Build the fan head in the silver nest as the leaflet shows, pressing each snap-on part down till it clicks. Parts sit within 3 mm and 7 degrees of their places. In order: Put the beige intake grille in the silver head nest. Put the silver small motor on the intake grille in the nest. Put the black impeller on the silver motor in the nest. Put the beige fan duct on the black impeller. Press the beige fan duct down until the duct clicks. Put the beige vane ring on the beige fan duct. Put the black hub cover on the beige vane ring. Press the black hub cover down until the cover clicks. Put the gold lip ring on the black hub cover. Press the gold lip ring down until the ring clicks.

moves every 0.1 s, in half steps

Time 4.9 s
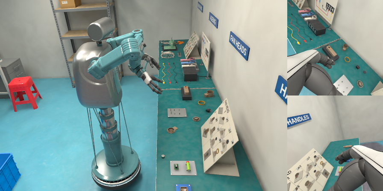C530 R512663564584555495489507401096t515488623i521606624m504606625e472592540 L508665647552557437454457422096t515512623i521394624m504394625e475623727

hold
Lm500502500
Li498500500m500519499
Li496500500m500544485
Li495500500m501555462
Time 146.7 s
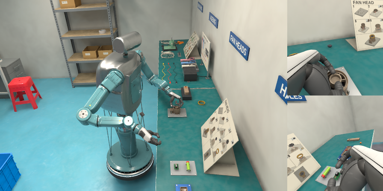C530 R506724507586550512514500401017t517524606i517569607m507544574e390695537 L546747625496577436400500507014t518473607i517434608m506455563e500728725

Lt500501500i500499500
Lt500502500i500498500
Lt500503500i500497500
Lt500504500i500496500
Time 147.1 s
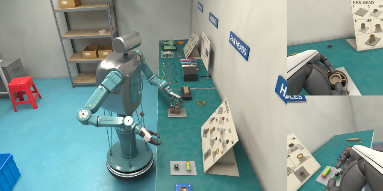C530 R506724507586550512514500401017t517524606i517569607m507544574e390695537 L546747625496577436400500507016t518475607i517433608m506455563e500728725

Lt499502500i499496500m500501505
Lm500502507
Lm500502507
Li500500499m500500506
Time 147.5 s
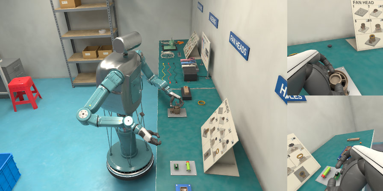C530 R506724507586550512514500401017t517524606i517569607m507544574e390695537 L546747625496577436400501507019t517477607i517429608m506457570e500728725

hold
hold
L500488500
L502472501t500502499i500498500m500500501
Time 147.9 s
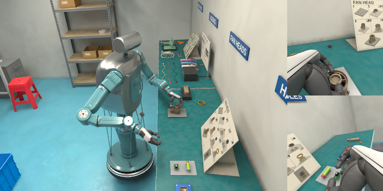C530 R506724507586550512514500401017t517524606i517569607m507544574e390695537 L546746625496577436400500507020t517477607i517429607m506457573e501728725

L512456508500498500500
L524452520500494500500
L548464540502490501500
L571480557502486501500
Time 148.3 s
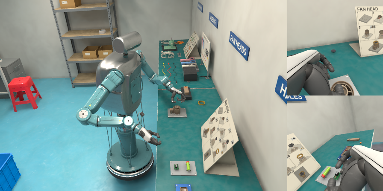C530 R506724507586550512514500401017t517524606i517569607m507544574e390695537 L550738628498577436400500504022t517479606i517427607m506457574e505725726

L581496568502482501500e520474538
L585506570503478499500e515476535
L585512570503478499500
L583520569502480501500
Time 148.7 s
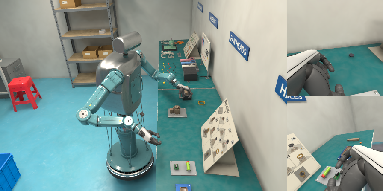C530 R506724507586550512514500401017t517524606i517569607m507544574e390695537 L569738644507578438401500489022t517479606i517427608m506457574e508720733

L578524565502482501500
L570526559503484499500
L551522543503488499500
L533516528502492501500
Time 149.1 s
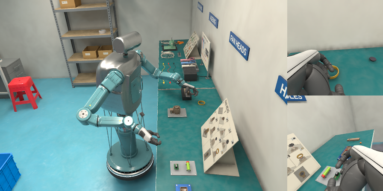C530 R506724507586550512514500401017t517524606i517569607m507544574e390695537 L583743655513579440402500479022t517479606i517427608m506457574e509718736

L517508515500494500500
hold
hold
hold
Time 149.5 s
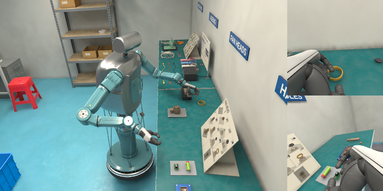C530 R506724507586550512514500401017t517524606i517569607m507544574e390695537 L586744658515579441403500475022t517479606i517427608m506457574e509718736

B500502497
B500507486
B499514472
B498521457
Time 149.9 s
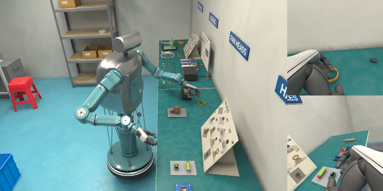C530 R499725507586550507508500400017t517524606i517569607m507544574e386695542 L587744653511579440402500481022t517479606i517427608m506457574e513718736

B498527446
B499532437
B499535431
B499536428
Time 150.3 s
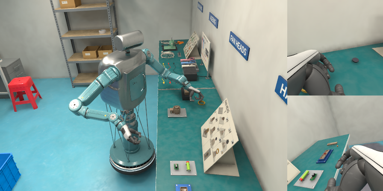C530 R473724511586550490488500401017t517524606i517569607m507544574e371695565 L589744636499579439400500501022t517479606i517427608m506457574e531718733

B499536429
B499533433
B499529440
B499524450
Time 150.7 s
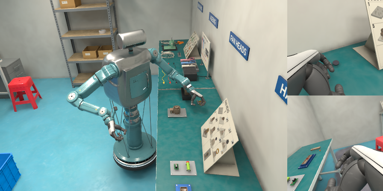C530 R449724519582550473469500405017t517524606i517569607m507544574e359695594 L587744620488579440402500520022t517479606i517427608m506457574e550718725

B499519463
B499511477
hold
hold
